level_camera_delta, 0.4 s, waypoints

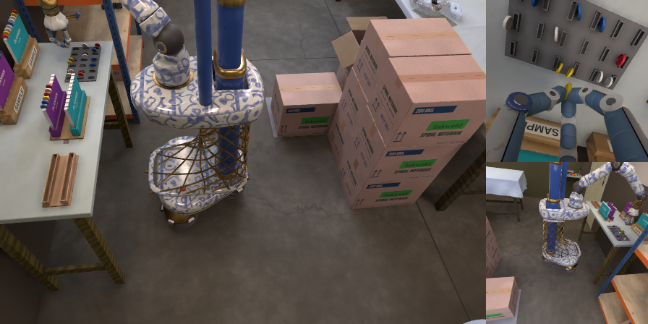R -712 1036 1364, 0 100 1, -6 1 -100, 0, tips 0 -9 146, 5 5 144, -5 5 145. Base. Camera 1915, 4 80 59, 100 -6 0

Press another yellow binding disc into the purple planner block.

R513472403500493500539t500530477i468480468m531479466 B499500500
